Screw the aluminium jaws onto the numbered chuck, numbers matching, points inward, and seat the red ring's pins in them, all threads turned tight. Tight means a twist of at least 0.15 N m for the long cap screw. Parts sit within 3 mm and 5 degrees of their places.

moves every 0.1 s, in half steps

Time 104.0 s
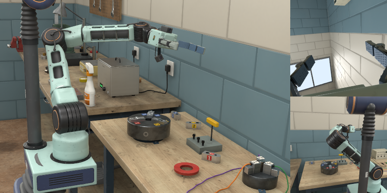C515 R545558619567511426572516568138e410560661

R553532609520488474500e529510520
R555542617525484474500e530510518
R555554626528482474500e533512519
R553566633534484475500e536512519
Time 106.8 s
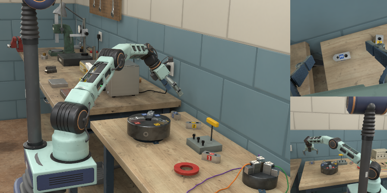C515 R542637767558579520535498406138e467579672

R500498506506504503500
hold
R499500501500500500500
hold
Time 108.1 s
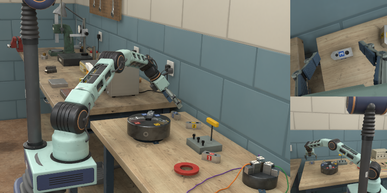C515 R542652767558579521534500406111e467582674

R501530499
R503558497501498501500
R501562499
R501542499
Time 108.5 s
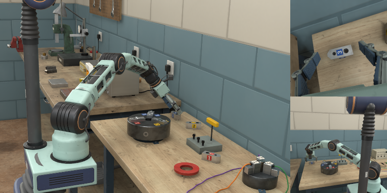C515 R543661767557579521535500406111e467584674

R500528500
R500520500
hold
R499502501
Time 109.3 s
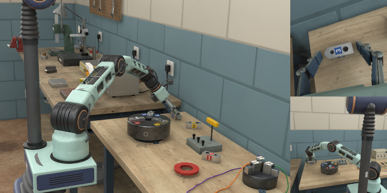C515 R543666767557579522535501406093e467586675

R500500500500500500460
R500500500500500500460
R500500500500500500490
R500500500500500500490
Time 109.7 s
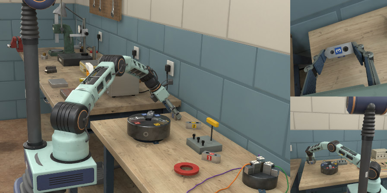C515 R543666767557579522535501406075e467586675

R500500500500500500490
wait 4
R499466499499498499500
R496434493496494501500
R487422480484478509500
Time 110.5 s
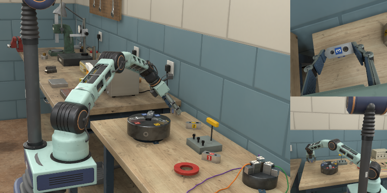C515 R542657766556580522539498408075e467582674

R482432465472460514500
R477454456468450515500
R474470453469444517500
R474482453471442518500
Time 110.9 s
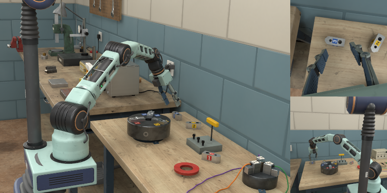C515 R537647756538590521572485432065e473571664

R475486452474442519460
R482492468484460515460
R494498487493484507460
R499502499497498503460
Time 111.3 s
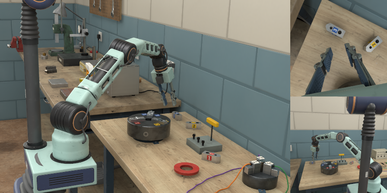C515 R534646751527594519587485452032e479568658

R500502500499500501461
hold
hold
R509508513506518495540
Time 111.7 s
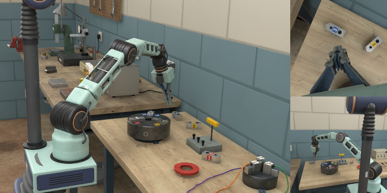C515 R534646751527594519586485451000e479569659

R519518526513536488540
R522526534519546485540
R526526538525552483540
R529526541528554483540
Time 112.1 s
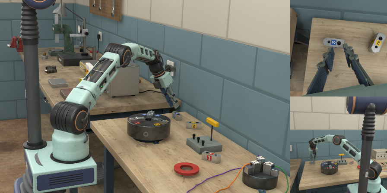C515 R540651759544588520561488422036e473573665

R528526540531550483540
R524522532528540486540
R516514523522530488540
R509506513513516494539
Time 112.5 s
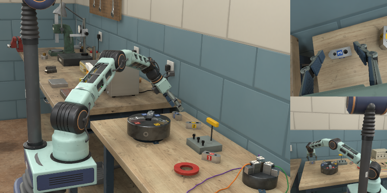C515 R544655765557579521536499407093e468580672

hold
R501498499501500499500
hold
R499502501500500500500
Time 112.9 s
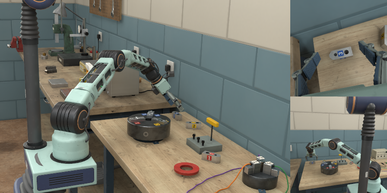C515 R544655765558579522535500406111e467580673

hold
R500504500
R501518499
R501532499501502501500
R501540501
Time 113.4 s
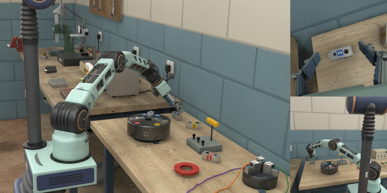C515 R544659765557579522535501406111e467582673

R500540500
R500530500
R500518500
hold
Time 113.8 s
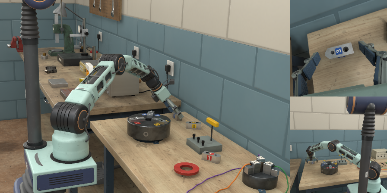C515 R544666765557579522534501406111e467585675

R500504500
R500500500500500500460
R500500500500500500460
R500500500500500500460
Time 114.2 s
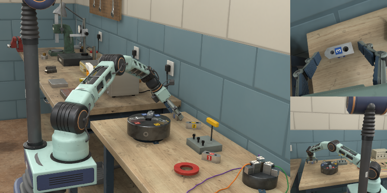C515 R545666765557579522534501406102e467585675

R500500500500500500460
R500500500500500500460
R500500500500500500460
R500500500500500500490
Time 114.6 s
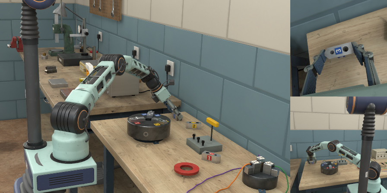C515 R545666765557579522534501406074e467585675

R500500500500500500490
R500500500500500500490
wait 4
R499468499497498500500
R496436493494492503500
R488420478484476509500
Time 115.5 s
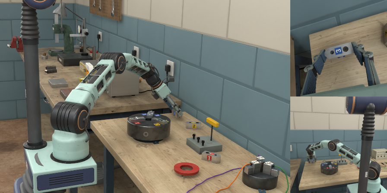C515 R544660765557580522537499407074e467582673

R481430464472460514500
R475450458469450517500
R472468458469446517500
R474480456472444517500
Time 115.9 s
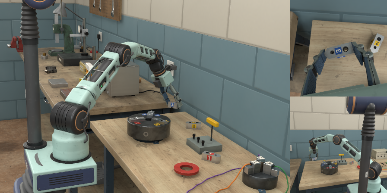C515 R539648756540589521568487428074e474571664

R472486455475442517500
R471484453479440519500
R471484453481440520500
R472484455485440519500
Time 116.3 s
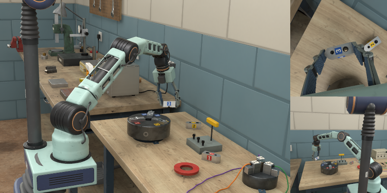C515 R533644746519596519593488467074e481567655

R472486455488438519500
R472484455492438521500
R474484456495438521500
R472484455500436521500
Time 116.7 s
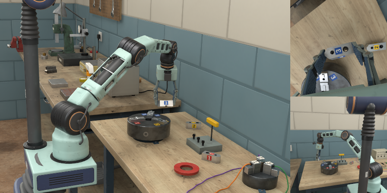C515 R527641737497599516599501514074e488566648

R472484455503436521500
R472482455506438522500
R472484455509440522500
R472484455512440522500
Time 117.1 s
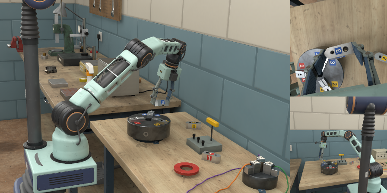C515 R521637727475596514580513558074e495567641

R472484455515440522500e535520471
R474484456519442524500
R475484455522444524500
R472486455526444522500
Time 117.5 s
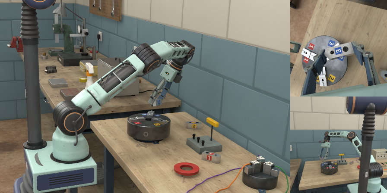C515 R515634717454588511545513589074e502570634

R472492458526448522500
R480512466522460518500
R487530480515476513500
R495522491507488507500
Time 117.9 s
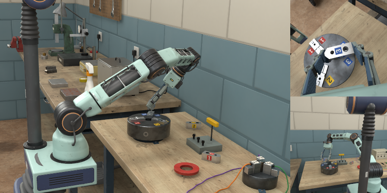C515 R511636709440579508515501599074e508575628

hold
R500500500
hold
R500500500
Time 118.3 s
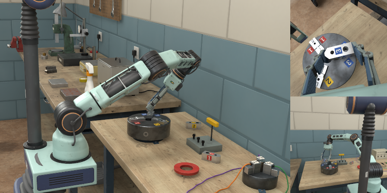C515 R511637709439579508513501599074e508576628

R500504500501502499500
R499508501
R500510500
R501510501
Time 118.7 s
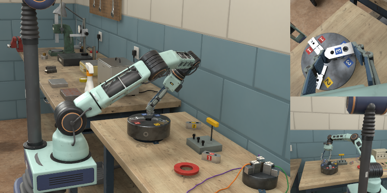C515 R510639709439579509514500599074e509575628

R501510501500502497500
R500510500
R499510499
R500510500
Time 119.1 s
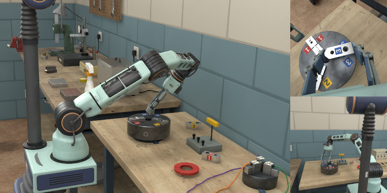C515 R510641709440580509515499599074e509575627

R500510500
hold
R500504500
hold
hold
R500500500
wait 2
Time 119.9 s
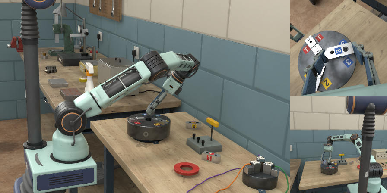C515 R510642709440580509515499599074e509576627

hold
R500500500500500500510
R500500500500500500507
hold
hold
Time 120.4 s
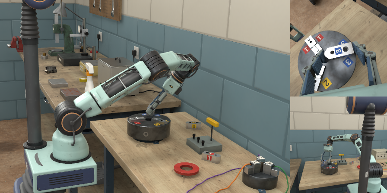C515 R510642709440580509515499599082e509576627

R500498500
R501474501
R504446502499504499500
R526442508496520493500
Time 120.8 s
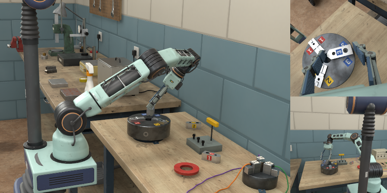C515 R512634710442580511518500598082e508574627

R553458520492540488529
R571490525491554487500
R575518526492560485500
R579532528496562487500
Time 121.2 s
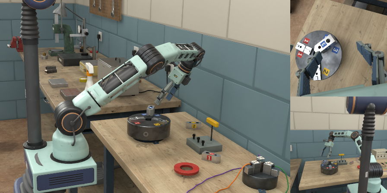C515 R527633715458587526556502583108e505569626

R581536529499564490500
R581538529502564493500
R579534528506564495500
R579534528510564499500
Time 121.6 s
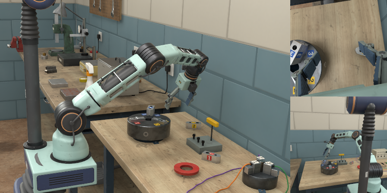C515 R545641722478587544588498547111e505568623

R581536527514564501500
R581540527515562502500
R575542526518558505500
R551548521515540505500
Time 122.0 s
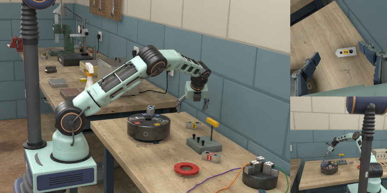C515 R561650727498581559600499505111e507570622

R531552510510524502500
R510534505
R501512501
R500502500500500500500
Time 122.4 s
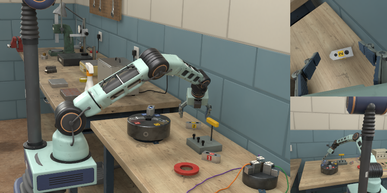C515 R564655728501579562600500498111e509573621

hold
R500502500
R500514500
R501530499
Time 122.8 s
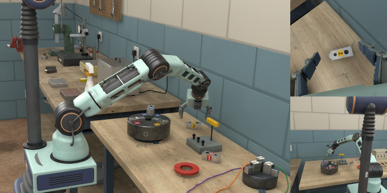C515 R564658728501579562600500498111e510573622

R501540499
R500538500501502499500
R500530500
R500520500500500500500
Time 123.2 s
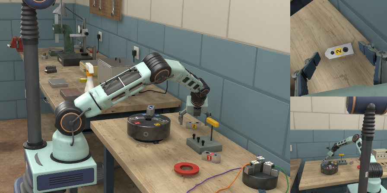C515 R564665728502578562600500497111e511577622

hold
R500502500
R499500499500500500460
R499500499500500500460
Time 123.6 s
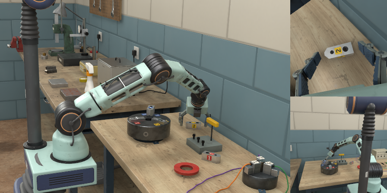C515 R564666728502578562600500497104e512577622

R500500500500500500460
R500500500500500500460
R500500500500500500460
R500500500500500500490
